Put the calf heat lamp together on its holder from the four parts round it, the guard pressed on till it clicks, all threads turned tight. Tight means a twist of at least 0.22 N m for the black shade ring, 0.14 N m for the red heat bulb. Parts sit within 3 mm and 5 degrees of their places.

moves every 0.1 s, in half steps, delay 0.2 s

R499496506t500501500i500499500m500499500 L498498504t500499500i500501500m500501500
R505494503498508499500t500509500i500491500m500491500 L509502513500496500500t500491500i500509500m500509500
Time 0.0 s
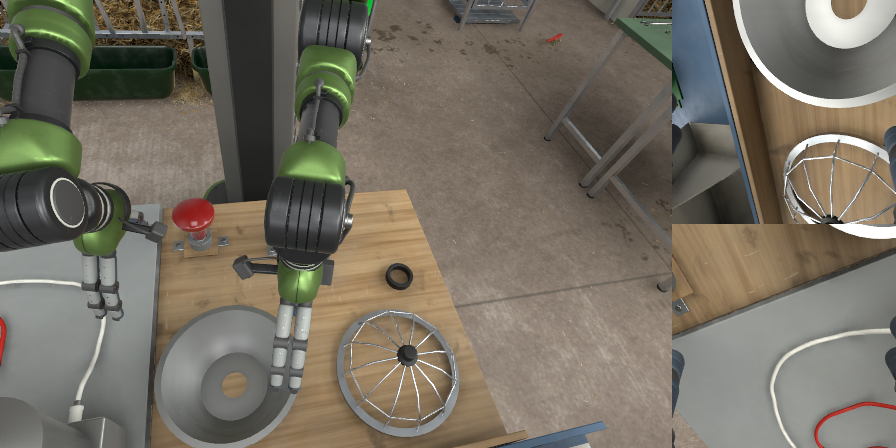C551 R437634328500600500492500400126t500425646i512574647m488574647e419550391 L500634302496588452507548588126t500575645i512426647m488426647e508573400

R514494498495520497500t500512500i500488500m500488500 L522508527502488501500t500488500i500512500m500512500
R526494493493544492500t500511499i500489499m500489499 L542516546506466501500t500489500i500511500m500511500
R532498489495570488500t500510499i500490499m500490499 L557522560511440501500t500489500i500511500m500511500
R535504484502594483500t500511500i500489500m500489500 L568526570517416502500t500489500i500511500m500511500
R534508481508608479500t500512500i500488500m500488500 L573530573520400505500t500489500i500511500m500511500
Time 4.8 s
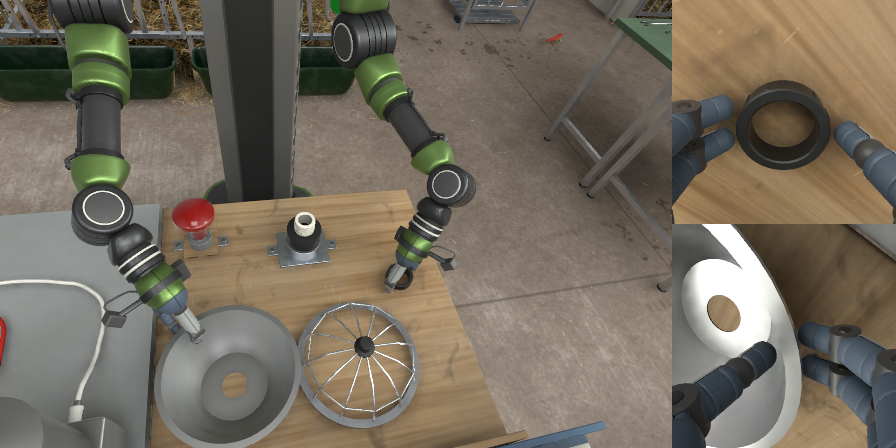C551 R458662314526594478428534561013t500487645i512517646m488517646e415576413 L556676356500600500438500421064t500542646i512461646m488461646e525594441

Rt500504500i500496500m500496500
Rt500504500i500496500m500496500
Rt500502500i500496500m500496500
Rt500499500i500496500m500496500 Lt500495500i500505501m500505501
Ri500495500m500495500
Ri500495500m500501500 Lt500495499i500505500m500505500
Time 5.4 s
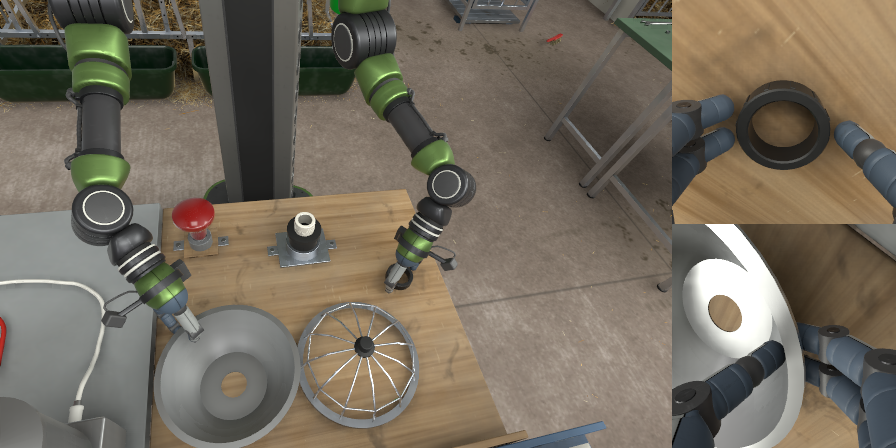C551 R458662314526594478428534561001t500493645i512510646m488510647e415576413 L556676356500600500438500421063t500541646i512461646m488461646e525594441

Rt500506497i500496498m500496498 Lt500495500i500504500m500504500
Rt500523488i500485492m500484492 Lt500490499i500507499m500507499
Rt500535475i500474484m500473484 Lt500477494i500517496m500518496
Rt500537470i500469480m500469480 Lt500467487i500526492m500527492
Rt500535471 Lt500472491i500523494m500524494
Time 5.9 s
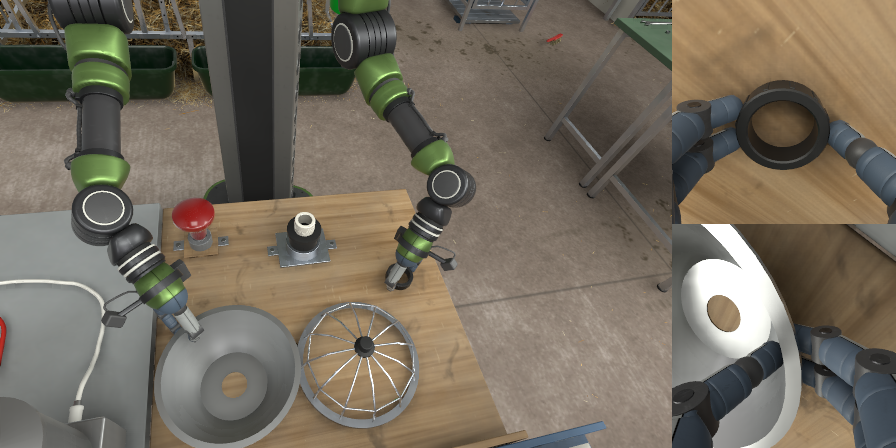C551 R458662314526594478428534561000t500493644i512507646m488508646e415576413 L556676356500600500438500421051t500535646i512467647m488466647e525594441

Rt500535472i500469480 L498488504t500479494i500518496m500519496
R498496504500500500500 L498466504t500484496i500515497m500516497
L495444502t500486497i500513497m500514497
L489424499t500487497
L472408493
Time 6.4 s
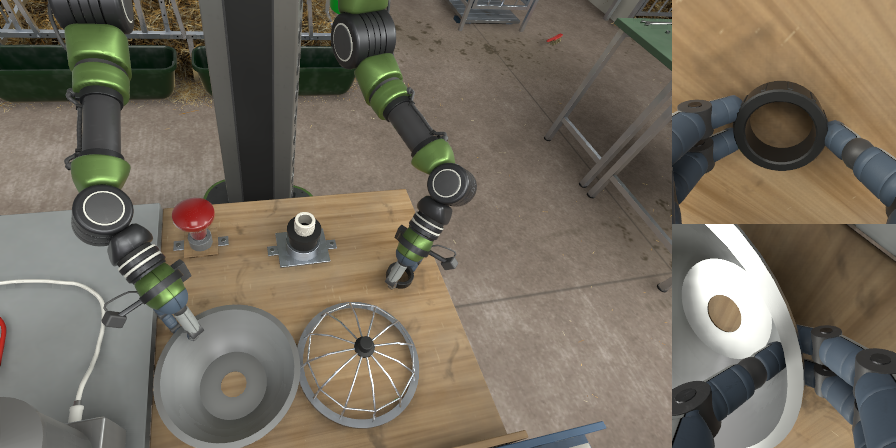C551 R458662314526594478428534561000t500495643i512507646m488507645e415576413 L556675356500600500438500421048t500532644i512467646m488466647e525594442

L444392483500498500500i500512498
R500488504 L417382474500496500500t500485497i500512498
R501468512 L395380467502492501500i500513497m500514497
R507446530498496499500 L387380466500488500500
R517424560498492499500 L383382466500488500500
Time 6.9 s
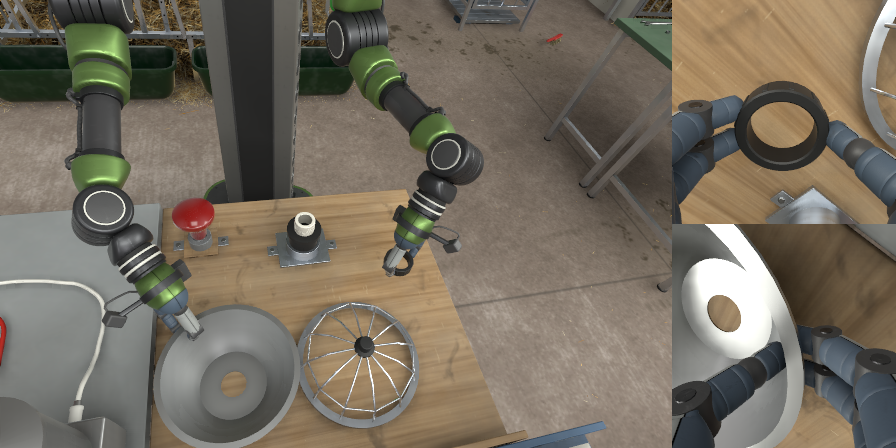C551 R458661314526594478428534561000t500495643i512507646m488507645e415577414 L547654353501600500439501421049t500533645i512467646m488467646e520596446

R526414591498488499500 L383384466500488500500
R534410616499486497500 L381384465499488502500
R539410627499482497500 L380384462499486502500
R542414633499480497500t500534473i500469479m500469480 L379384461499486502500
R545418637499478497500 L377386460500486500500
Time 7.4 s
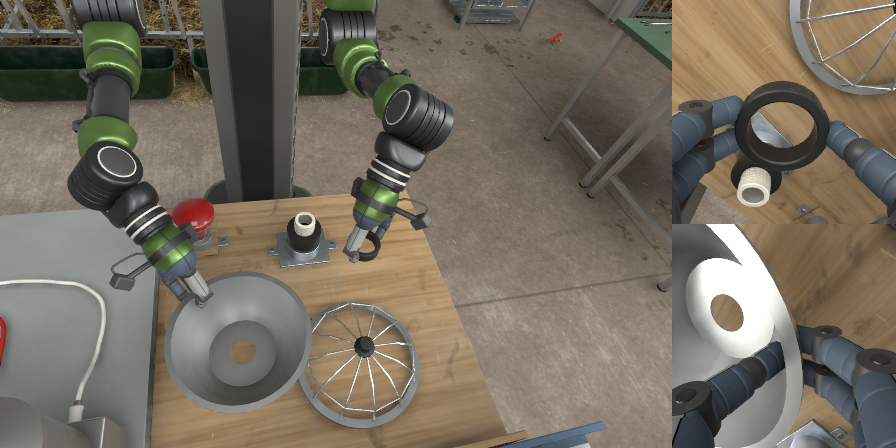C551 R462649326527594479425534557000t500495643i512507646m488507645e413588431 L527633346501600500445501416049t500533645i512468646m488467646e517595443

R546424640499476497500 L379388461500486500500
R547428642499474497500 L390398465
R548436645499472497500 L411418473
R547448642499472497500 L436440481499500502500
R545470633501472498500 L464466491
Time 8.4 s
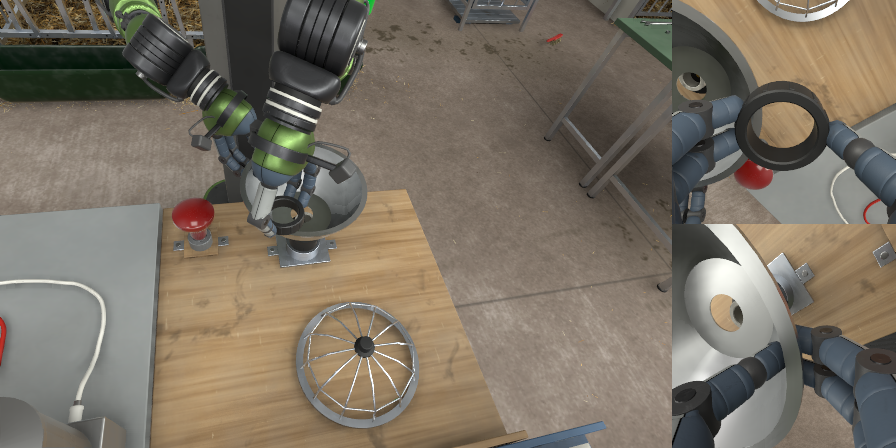C551 R479628378533594488411535530000t500495643i512506646m488507645e406597465 L494603335500600500454500411049t500533645i512468646m488467646e509590426

R499504502499500497500
R499500502
hold
hold
hold
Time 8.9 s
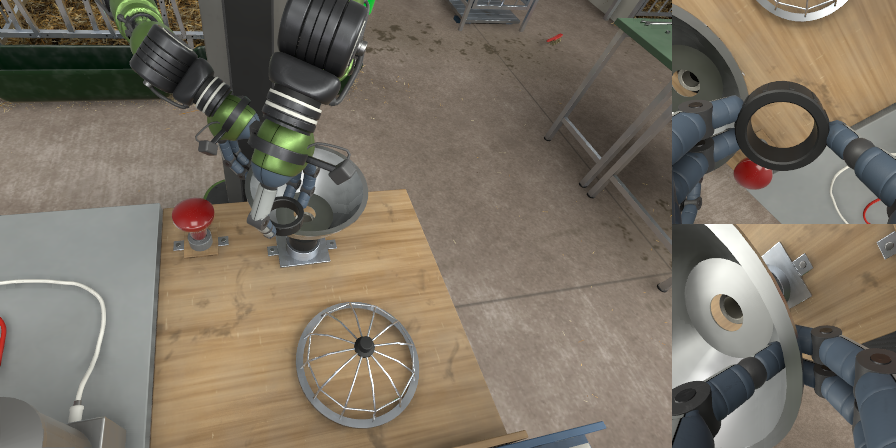C551 R480632380534593489411536529000t500495643i512507646m488507645e405597467 L494603335500600500453500411049t500533645i512468646m488467646e509590426

hold
R500498500
hold
hold
hold
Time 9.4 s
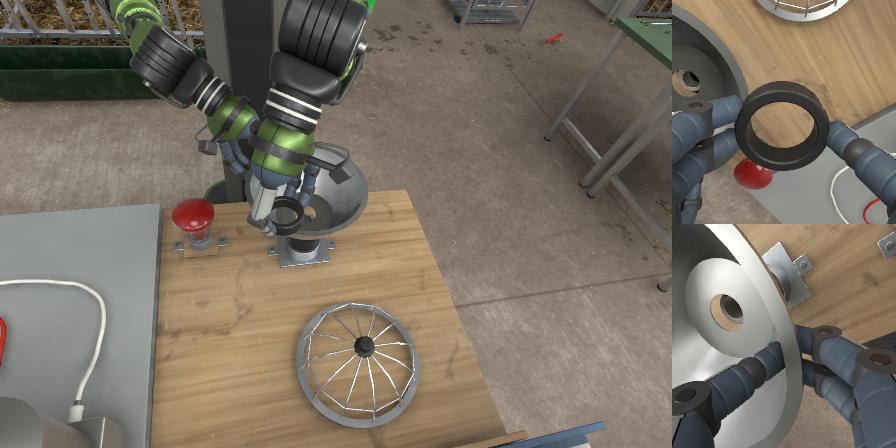C551 R480632380534593489411536529000t500495643i512507646m488507645e405597467 L494603335500600500453500411049t500533645i512468646m488467646e509590426

Rt500534474i500468479m500468480
R499502502
R498506504499500497500
R496510503
R498512504
R499512502499500497500
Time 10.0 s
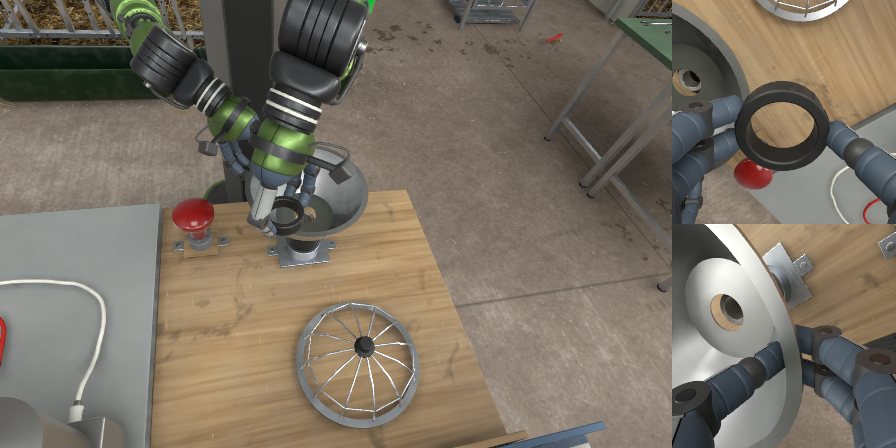C551 R480632379535593489411536529000t500495643i512506646m488507645e405597467 L494603335500600500453500411049t500533645i512468646m488467646e509590426

R499514502
R499514502
R499514502
R499514502
R498514504
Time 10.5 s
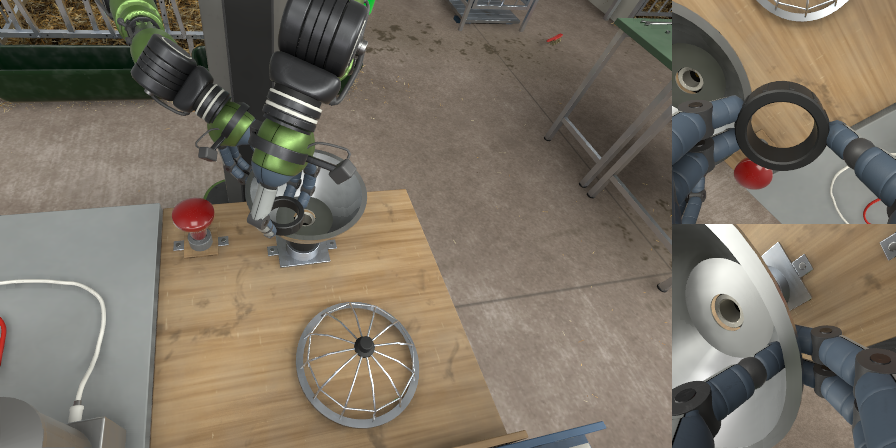C551 R480636379535593489412537529000t500495643i512506646m488507645e405597467 L494603335500600500453500411049t500533645i512468646m488467646e509590426

R498514504
R499512502
R499512502
R499512502
R499514502
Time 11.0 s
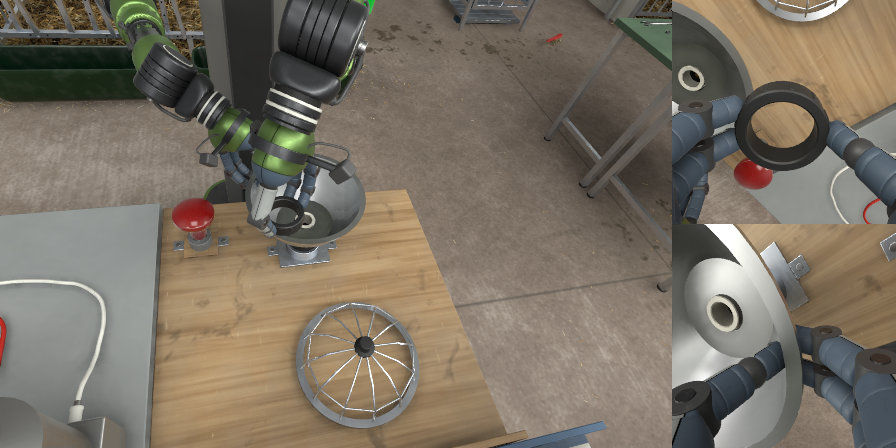C551 R480638379536593489412537529000t500495643i512506646m488507645e405598468 L494603335500600500453500411049t500533645i512468646m488467646e509590426

R499514502
R499514502
R499512502
R499512502
R498510504t500533475i500468478
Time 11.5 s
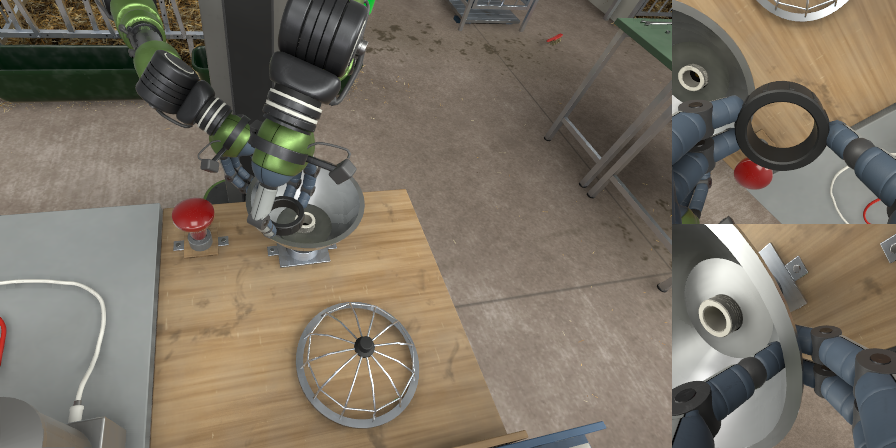C551 R480641379535593489412537529000t500495643i512506646m488507645e405598468 L494603335500600500453500411049t500533645i512468646m488467646e509590426

hold
hold
hold
Rt500532477i500470480m500470481
R499500502t500517491i500484492m500484493
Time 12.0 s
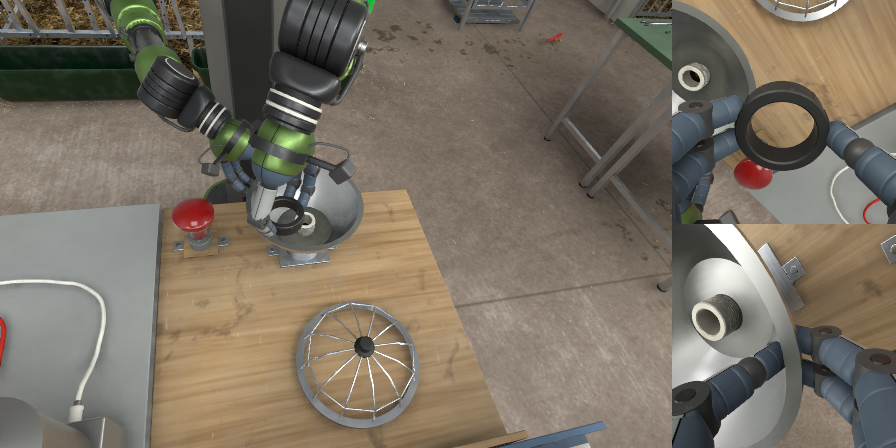C551 R479644379536593489412537529000t500495644i512506645m488507645e404598468 L494603335500600500453500411049t500533645i512468646m488467646e509590426

R496500503t500499500i500499500m500500501
R496500504t500499500i500501500m500501500
R493498505t500498500i500503500m500503500
R490486506t500498499i500504499m500504499
R486472506t500491500i500509500m500509500
R481460506t500480500i500517501m500517501
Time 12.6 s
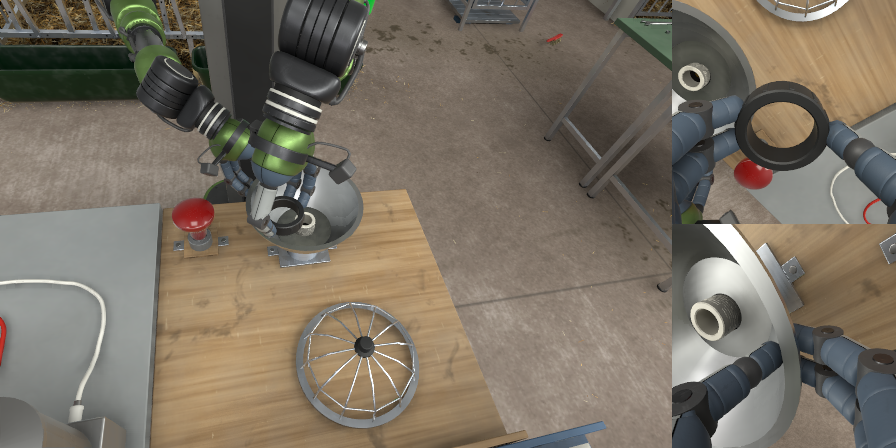C551 R479644380536593489412537529000t500491645i512508646m488509646e404598468 L494603335500600500453500411049t500533645i512468646m488467646e509590426

R475454501499502502500t500469500i500524501m500524501
R456460480502510505500t500471500i500527500m500527500
R433468455504520511500t500474500i500528500m500528500
R408486425507530517500t500482501i500522500m500522500
R392502403510536521500
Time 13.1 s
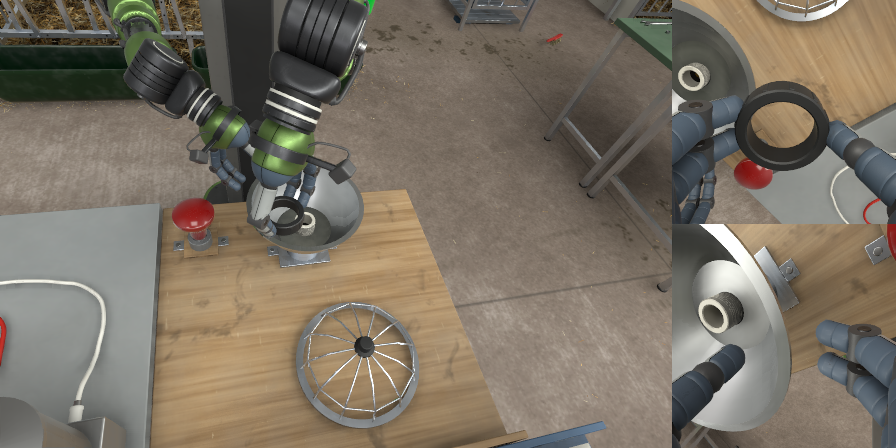C551 R473636379534593488412536531062t500458645i512537647m488537647e404598469 L494603335500600500453500411049t500533645i512468646m488467646e509590426

R384516388512538524500t500496500
R380526383514538525500
R381536381516538526500
R383546385518536527500
R390558389516532526500
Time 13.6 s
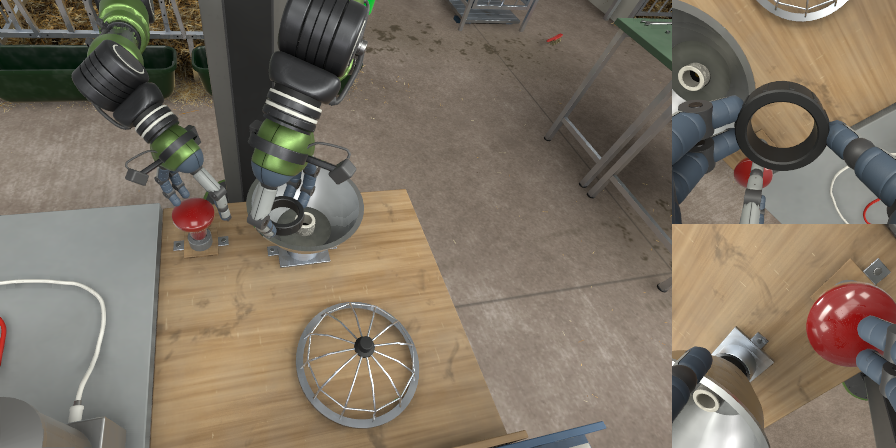C551 R454637361519597489417522552093t500444646i512554647m488555647e406597459 L494603335500600500453500411049t500533645i512468646m488467646e509590426

R401566399515528523500
R426570425512520517500
R450564452508514511500
R475544478
hold
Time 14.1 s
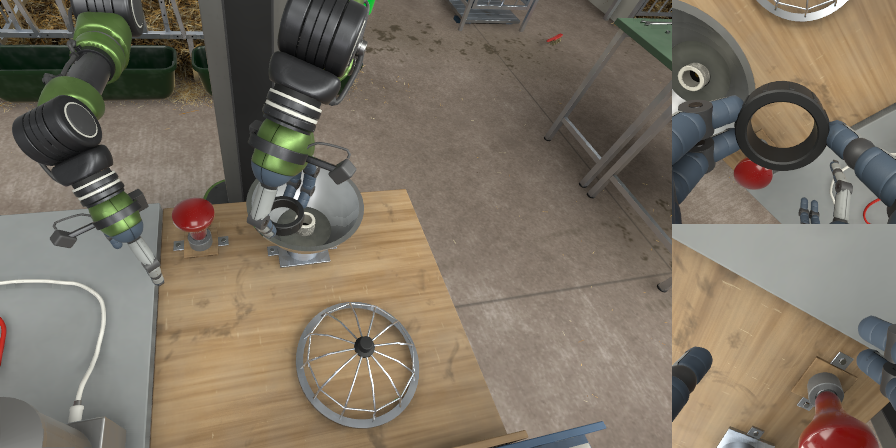C551 R431651338501600499429501571093t500444645i512554647m488555647e407590436 L494603335500600500453500411049t500533645i512468646m488467646e509590426

hold
hold
hold
hold
R499496502 L499494502
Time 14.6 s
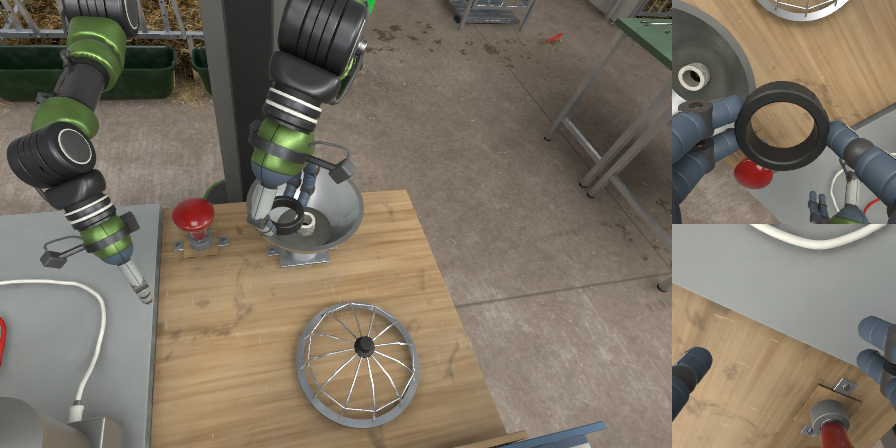C551 R429655336500600500431500572093t500444645i512554647m488555647e407590434 L494603335500600500453500411049t500533645i512468646m488467646e509590426

R499482502e500480496 L501480503e500480496
R499462502e500462496 L501460503e500462496
R499442502e500446496 L501442503e501446494
R501434503e500442496 L500436504e499440493
R501436503e500442496 L498436504e499440493
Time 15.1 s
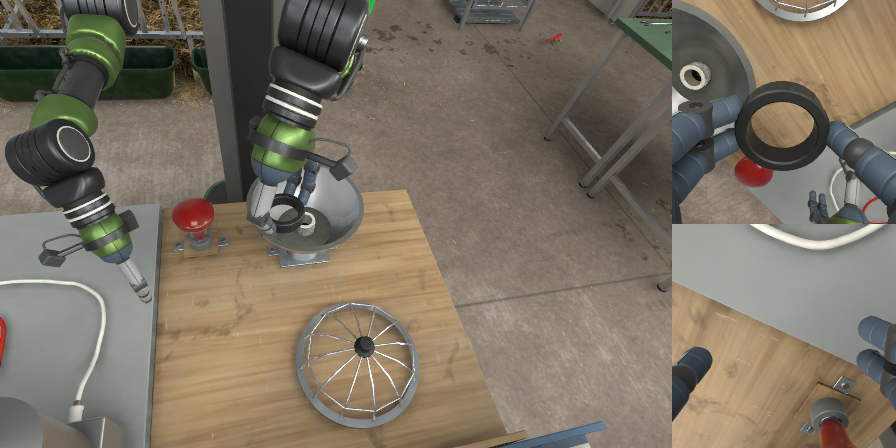C551 R429652336500600500431500572093t500444645i512554647m488555647e407586434 L494600335500600500453500411049t500533645i512468646m488467646e509585426

R501446503e500442496 L499446502e499442497
R499464502e501452494 L499464502e500454500
hold
hold
hold
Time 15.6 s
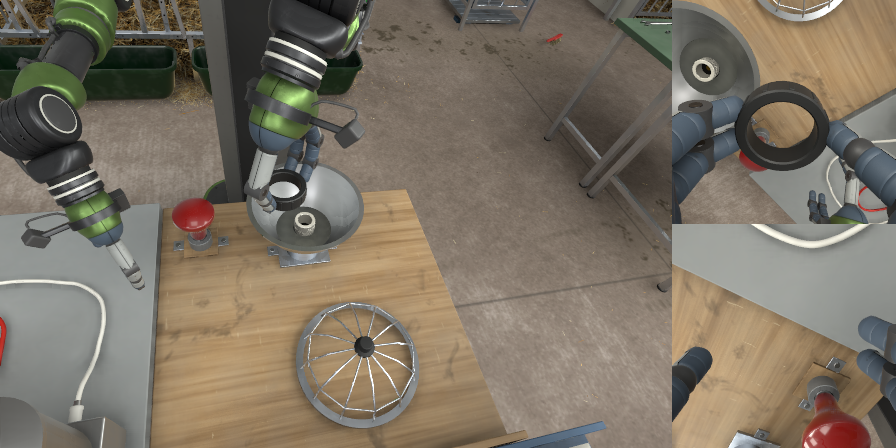C551 R429641336500600500431500572093t500444645i512554647m488555647e407577434 L494589335500600500453500411049t500533645i512468646m488467646e509576425

hold
B499501499
B494507495
B487518489
B478530481
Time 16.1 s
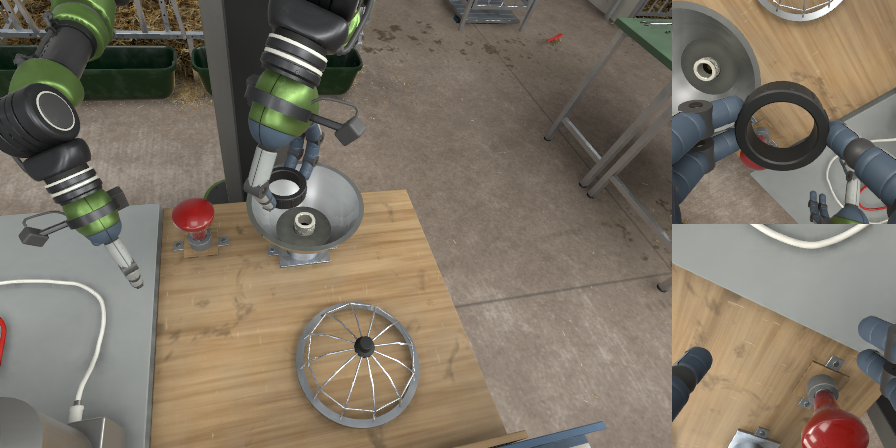C551 R429641336500600500431500572093t500444645i512554647m488555647e407575434 L494589335500600500453500412049t500533645i512468646m488467646e509575426

B471540475
B466547471
B463551468
B462552467
B464550468
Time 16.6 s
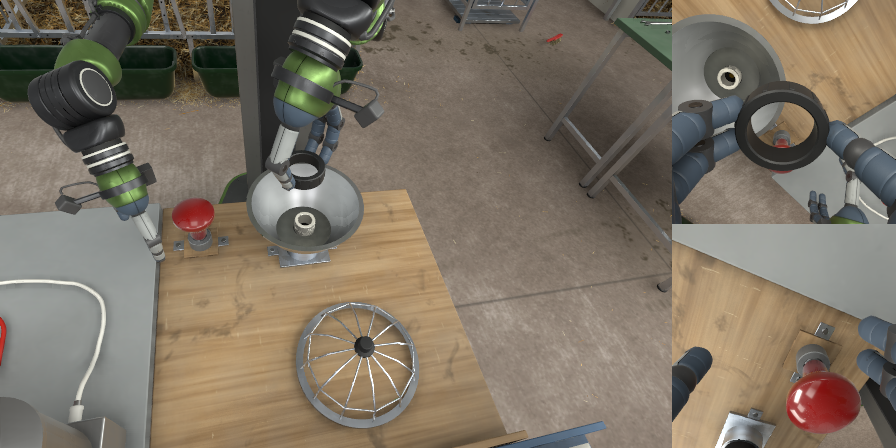C551 R438640353500600500438500578093t500444645i512554647m488555647e425575453 L503588347500600500445500416049t500533645i512468646m488467646e526575435

B468544471
B474537476
B480527482
B488516490
hold
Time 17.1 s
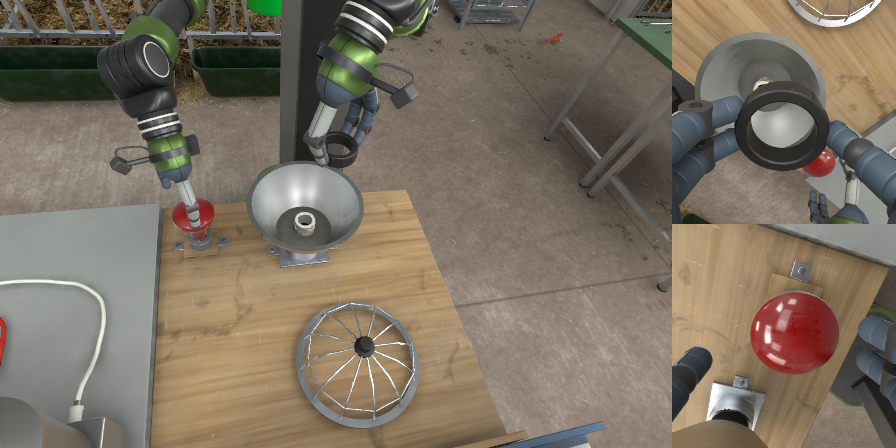C551 R448640369499600500446500584093t500444645i512554647m488555647e445575469 L513589356500600500437500422049t500533645i512468646m488467646e544575442

hold
hold
hold
hold
hold
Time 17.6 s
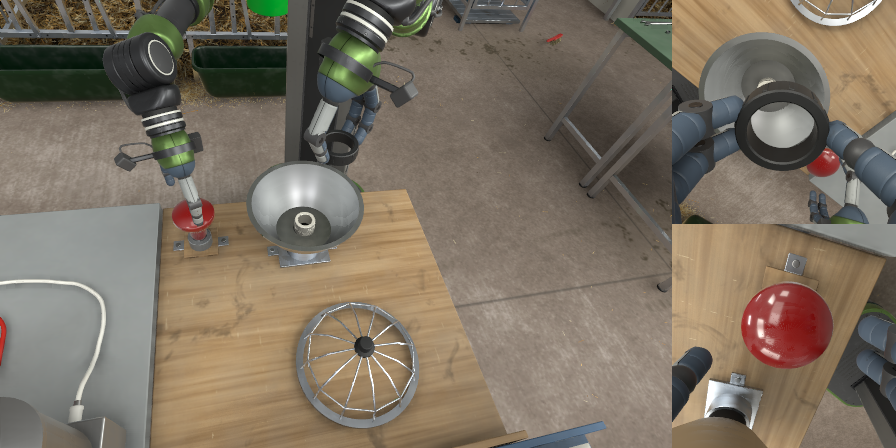C551 R447641370500600500446500584093t500444645i512554647m488555647e446575471 L511589356501600500437501422049t500533645i512468646m488467646e545575442

hold
hold
hold
hold
hold
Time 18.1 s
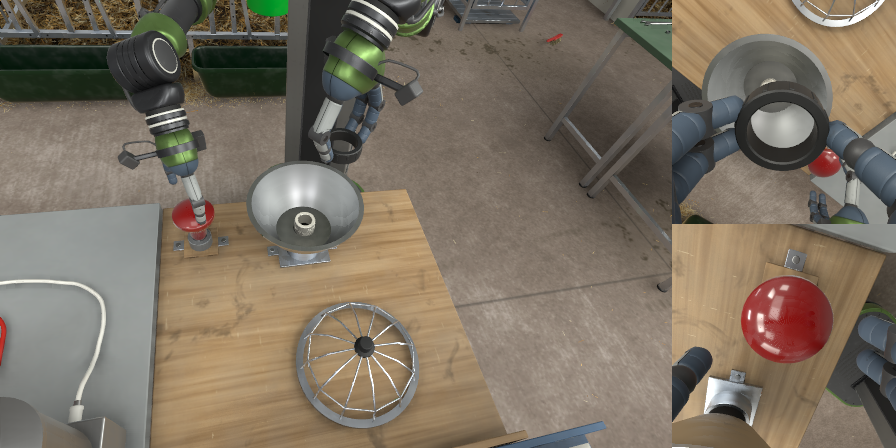C551 R449640370499600500446500584093t500444645i512554647m488555647e446575471 L513589357500600500437500422049t500533645i512468646m488467646e545575443

hold
hold
L497518510
L491540516500502500500
L484576527
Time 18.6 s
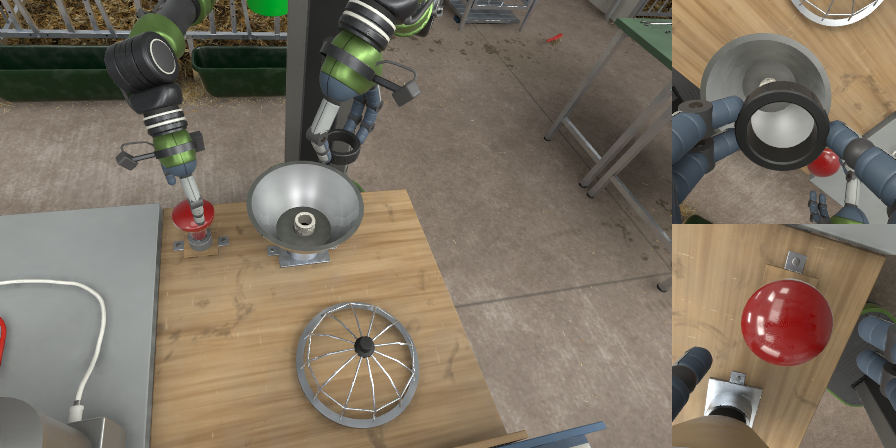C551 R448641370500600500446500584093t500444645i512554647m488555647e446575471 L512589357500600500437500422049t500533645i512468646m488467646e545575443

L478602535
L476624543
L473636544
L473642546
L473644544
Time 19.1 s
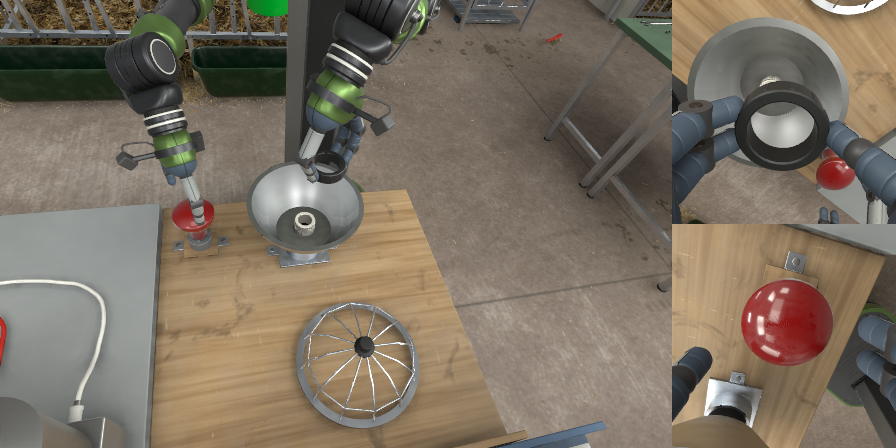C551 R448641370500600500446500584093t500444645i512554647m488555647e446575471 L508609363501600500436501423049t500533645i512468646m488467646e547579454

L476642543500502500500
L479636540
L483618531
L490596522
L495572511498500501500
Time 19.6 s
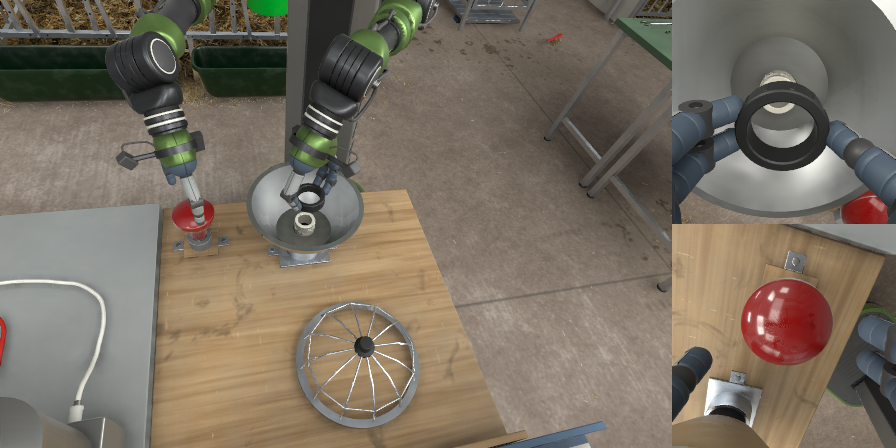C551 R448641370500600500446500584093t500444645i512554647m488555647e446575471 L504635370501600501436501423049t500533645i512468646m488467646e549581462

L498552506
L499532504
hold
hold
hold
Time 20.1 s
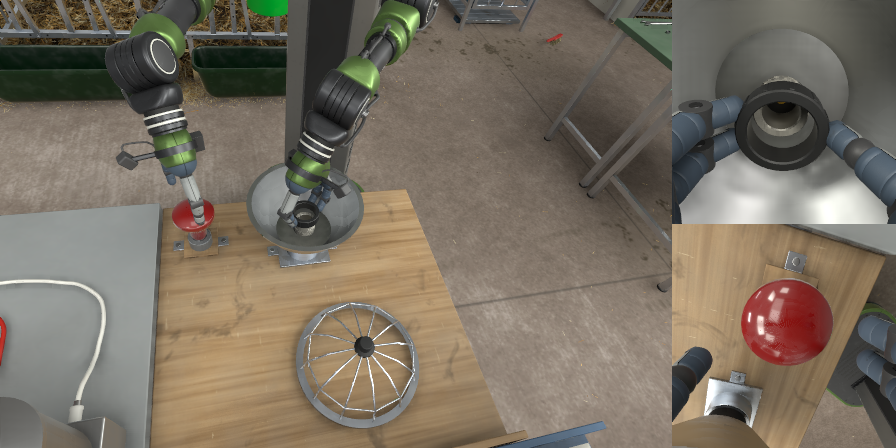C551 R448641370500600500446500584093t500444645i512554647m488555647e446575471 L503648372501600500436500423049t500533645i512468646m488467646e549582464

hold
L502500501t500487498i500511498m500513497
L504502499t500488498i500510498m500512497
L506504500t500489498i500509498m500511497
L504508499500496500500t500489498i500508499m500510498
L504510501500494500500t500490498
L501514502500492500500i500507499m500509498
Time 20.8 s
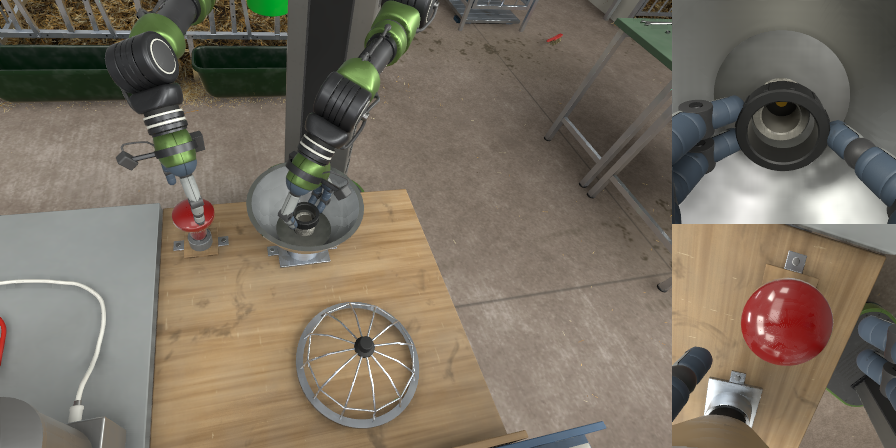C551 R448641370500600500446500584093t500444645i512554647m488555647e446575471 L503649372500600500436500423049t500534645i512468646m488467646e549582464

L501514502500492500500
L499514502500492500500t500491499
L499512502500490500500
L499514502500490500500
L499514502500490500500m500509499
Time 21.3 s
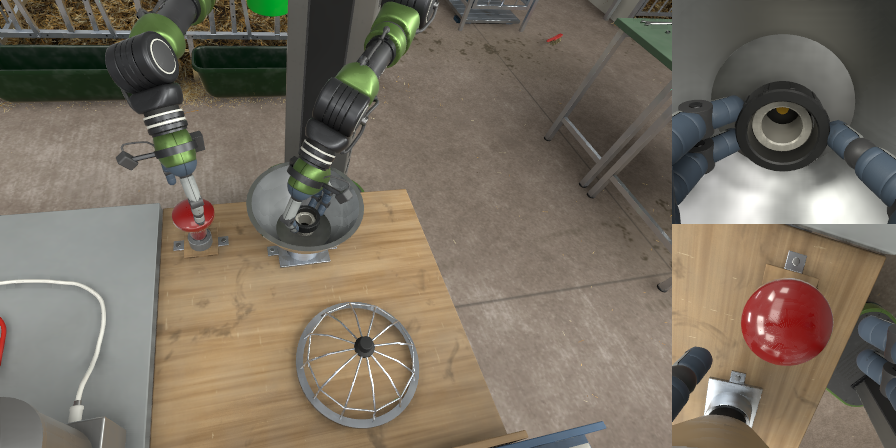C551 R448641370500600500446500584093t500444645i512554647m488555647e446575471 L503652372500600500440500420050t500534645i512468646m488467646e549582463

L500512500500492500500
L500508500
hold
L500500500498498499500
hold
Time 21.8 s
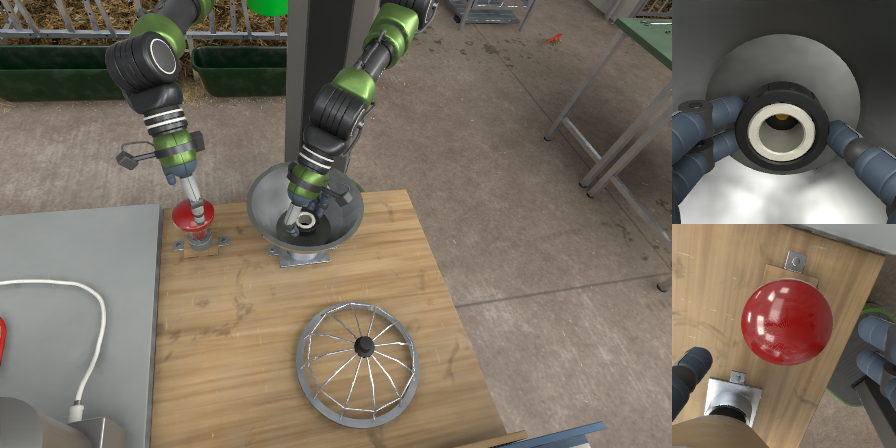C551 R448641370500600500446500584093t500444645i512554647m488555647e446575471 L503655372500600501445501417050t500534645i512467646m488466646e549582463

hold
L500498500500502500500
L500498500500518500500
L499500502500542500500
L501500502500574500500
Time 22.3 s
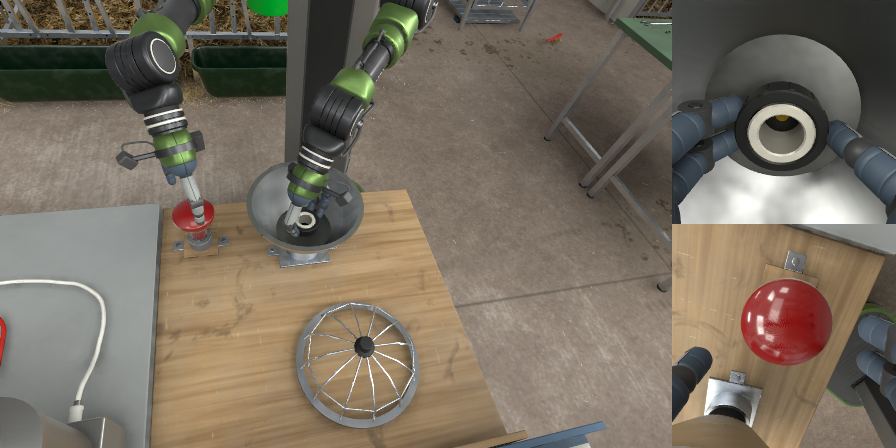C551 R448641370500600500446500584093t500444645i512554647m488555647e446575471 L503655372501600500445500417050t500534645i512467646m488466646e549582463

L501500502500602500500
L501500502502624501500
L499500504501640502500
L499500504501652502500
L499500504501656502500
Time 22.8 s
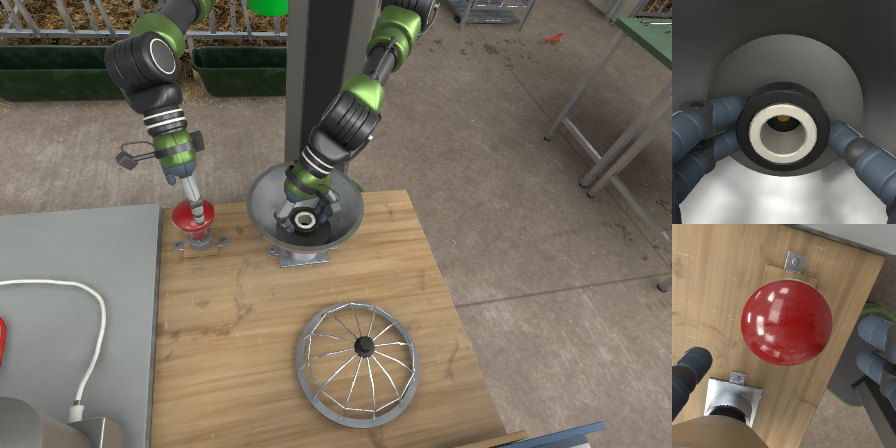C551 R448641370500600500446500584093t500444645i512554647m488555647e446575471 L503655372502600500412502453050t500534645i512468646m488467646e548581459

L501500504501658502500
L501500504502658501500
L503500505502658501500
L503500505502656499500
L503500505502656499500
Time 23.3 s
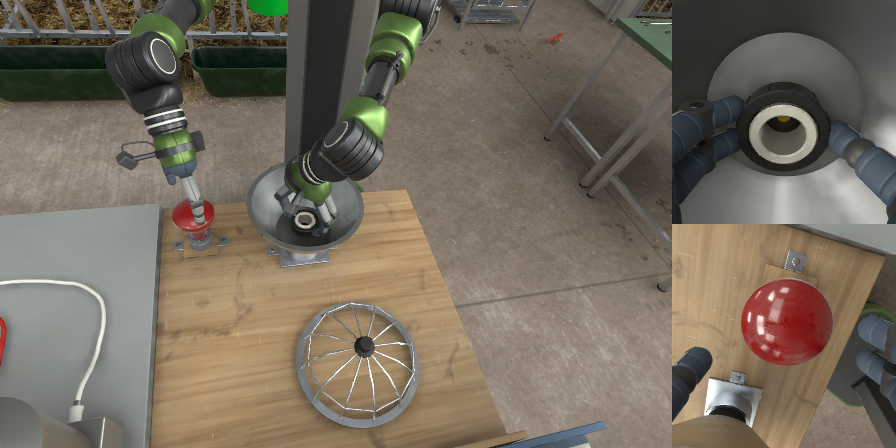C551 R448641370500600500446500584093t500444645i512554647m488555647e446575471 L503655372500600499423501564050t500535645i512468646m488467646e542573438

L505500505502656499500
L505500504502658499500
L505500504501658496500
L505500504501658496500
L506500502499658496500
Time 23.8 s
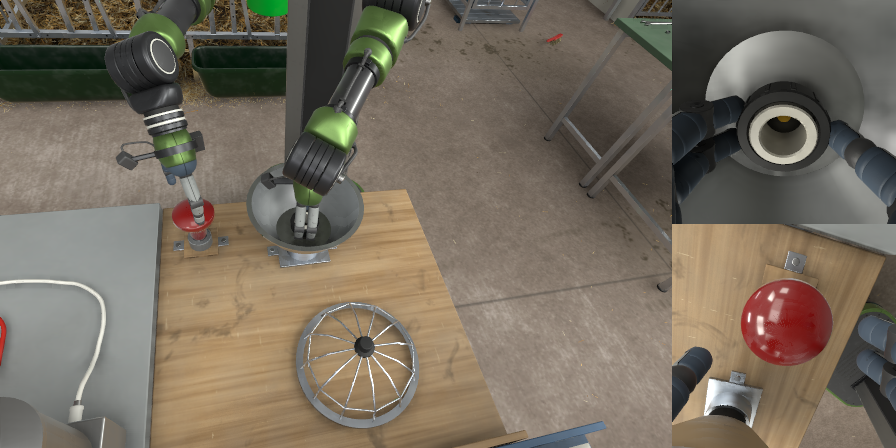C551 R448641370500600500446500584093t500444645i512554647m488555647e446575471 L503655372498600499521501598050t500535645i512468646m488467646e532565428

L506500502499658498500
L506500500499658498500
L506500500499656498500
L506500500499656498500
L504500499496658499500
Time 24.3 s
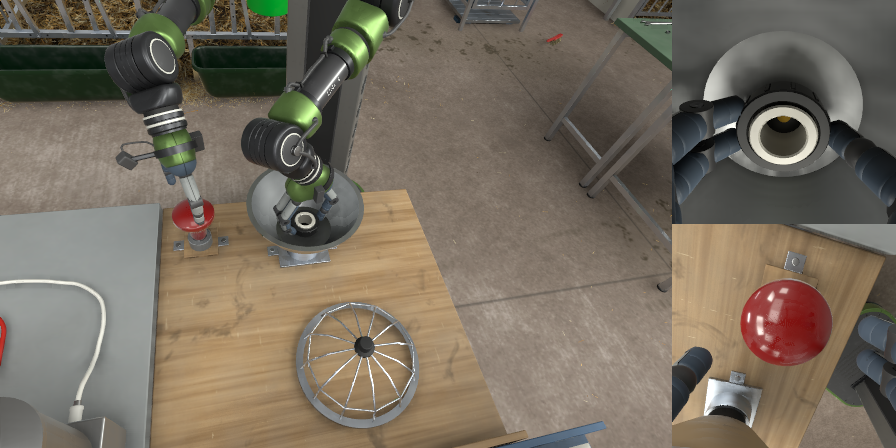C551 R448641370500600500446500584093t500444645i512554647m488555647e446575471 L503655372498600501596501527050t500535645i512468646m488467646e530570438

L505500497496658499500
L502500499496658499500
L502500499496658499500
L501500498496652501500
L501500498498644501500
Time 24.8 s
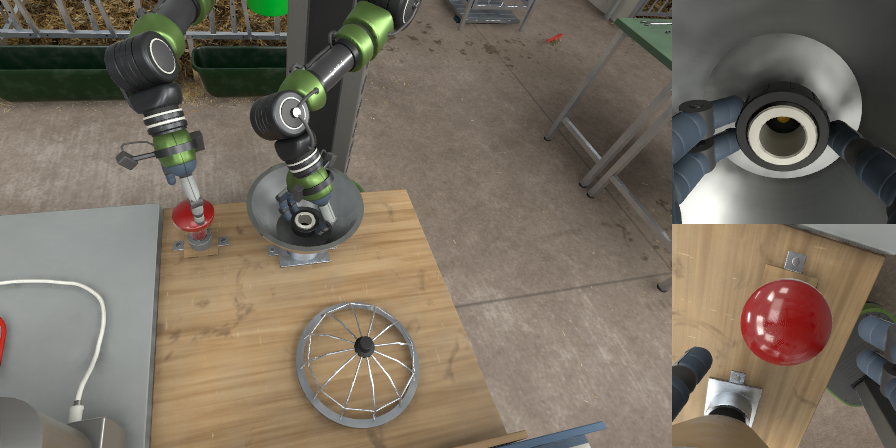C551 R448641370500600500446500584093t500444645i512554647m488555647e446575471 L504656372500600502576502435050t500534645i512468646m488467646e537577452

L501500498497632503500
L501500498497612503500
L500500500495588503500
L500498500496554501500
L500498500498528501500
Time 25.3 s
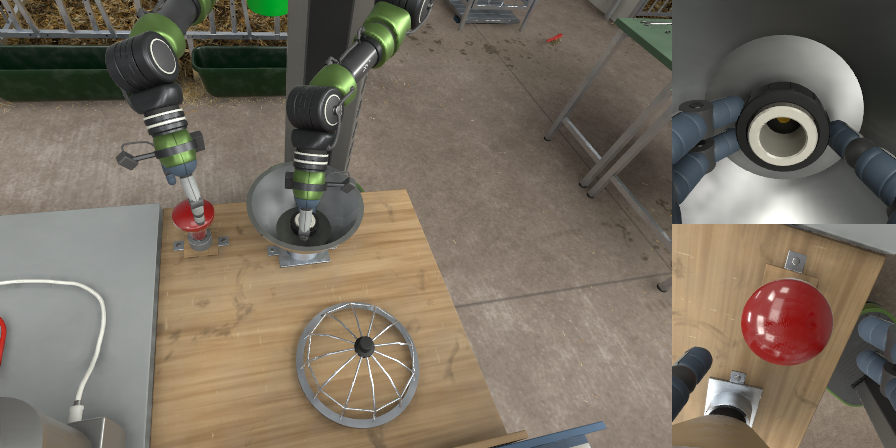C551 R448641370500600500446500584093t500444645i512554647m488555647e446575471 L503656372501600502489502401050t500534645i512468646m488467646e546581462

hold
hold
hold
L500498500500498500500t500492498i500506499m500508498
L500500500500492500500t500496500i500503500m500504500
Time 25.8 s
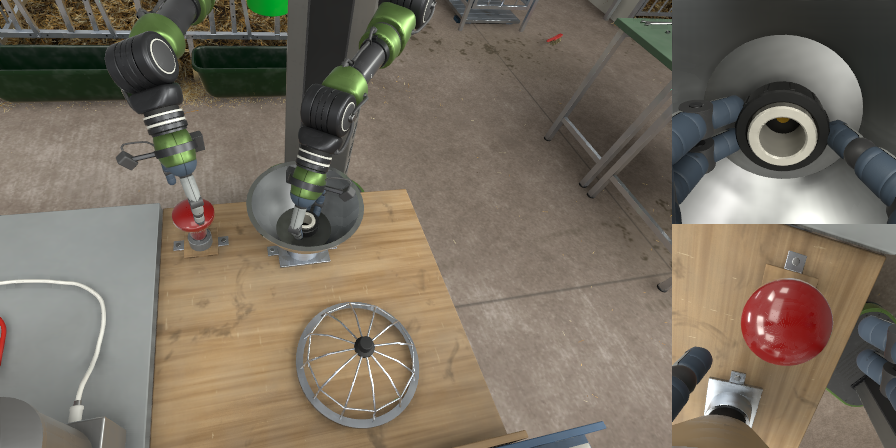C551 R448641370500600500446500584093t500444645i512554647m488555647e446575471 L503656372500600501465501406050t500534645i512468646m488467646e548582463

L500498500500476500500t500501500i500499500m500499500
L502498501500456500500t500502500i500499500m500499500
L501500502500426500500t500503500i500497500m500498500
L501498502500400500500t500504500i500496500m500497500
L501498502498376499500t500504500i500495500m500496500
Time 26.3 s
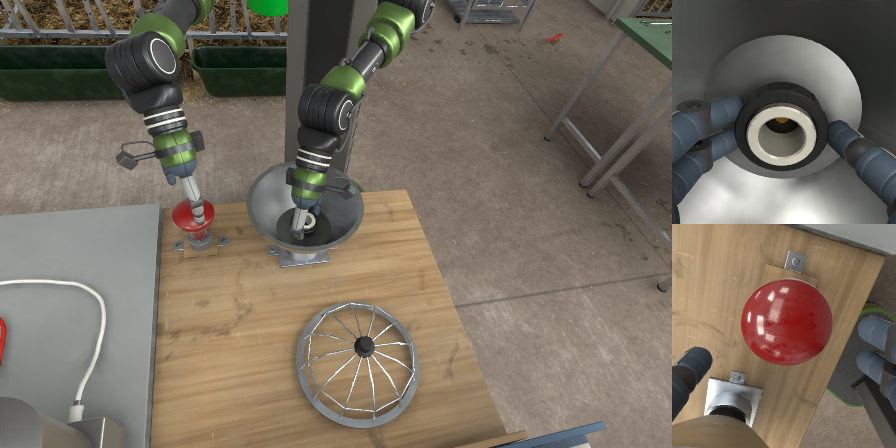C551 R448641370500600500446500584093t500444645i512554647m488555647e446575471 L504656372500600501480501402053t500536645i512466647m488464647e547581463

L502498501499360498500t500503500m500497500
L500496500497350497500t500502500
L500496500497344497500
L499496502499342498500
L501496502499342498500
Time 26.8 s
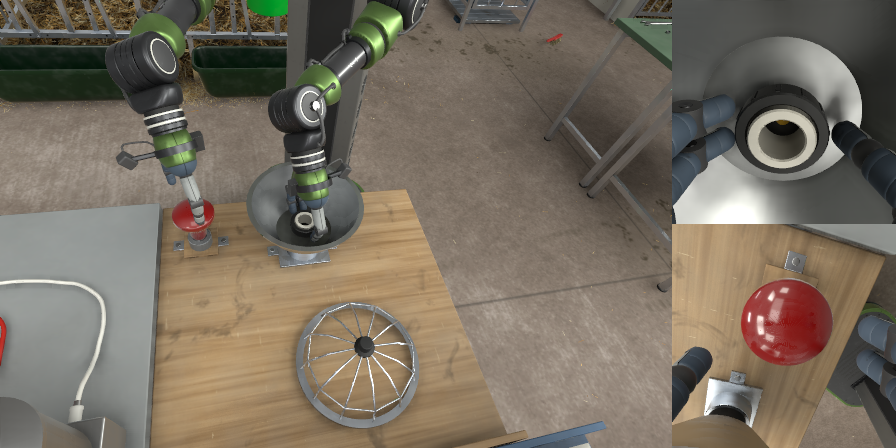C551 R448641370500600500446500584093t500444645i512554647m488555647e446575471 L504656372499600502555502416062t500540645i512461647m488461647e541579456

L501496502501344498500
L503496503501344498500
L501498502502344499500
L503498505502344499500
L501496504502344501500
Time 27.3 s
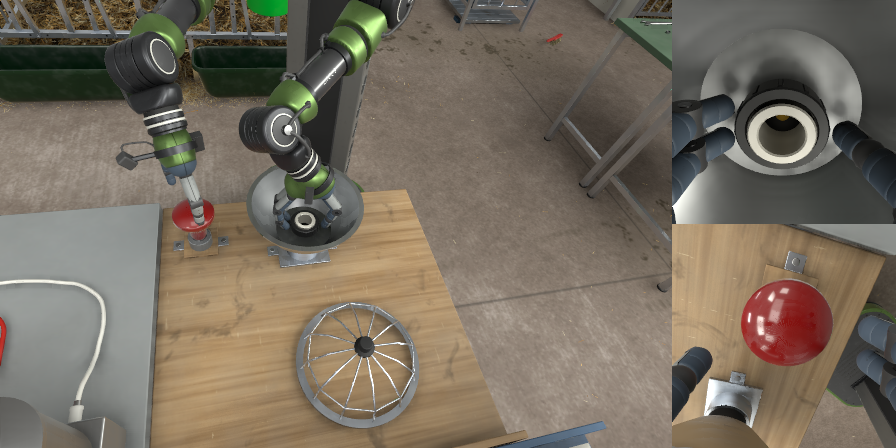C551 R448641370500600500446500584093t500444645i512554647m488555647e446575471 L504656372499600499598501521062t500540645i512461647m488461647e530569436

L503496505502344501500
L501496502502344501500
L501496502502344501500
L501498502502344501500
L501498504502344501500
